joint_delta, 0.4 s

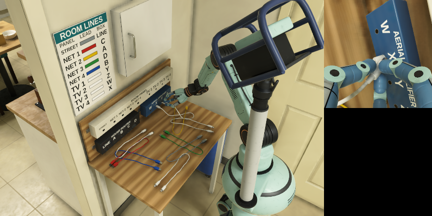R joints 30 42 105 100 45 -82, 588 -160 129, 71 36 -61, 65 -66 37, 9, tips 0 -11 147, 9 5 147, -12 10 146. Torso joints 301. Base. Camera -186 913 1200, 46 -61 -64, -80 -60 -1

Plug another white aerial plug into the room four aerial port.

R534432513558418562492t500507497i499500500m508489494 B500500500
